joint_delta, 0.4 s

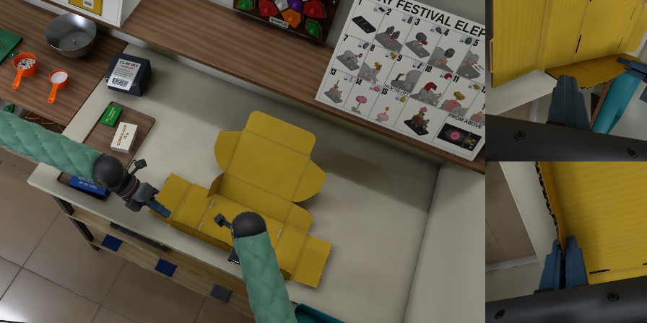R joints 44 50 -69 104 59 -81 -52, 682 -271 48, -1 0 -100, 97 23 0, 3. L joints 50 41 -88 108 62 -27 78, 637 -29 64, 19 -74 -64, 15 -63 77, 0. Torso joints 847. Camera 350 -406 1281, 41 22 -89, 60 -80 8

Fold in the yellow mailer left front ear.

R501497498496501496497497 L456463524515402466572500
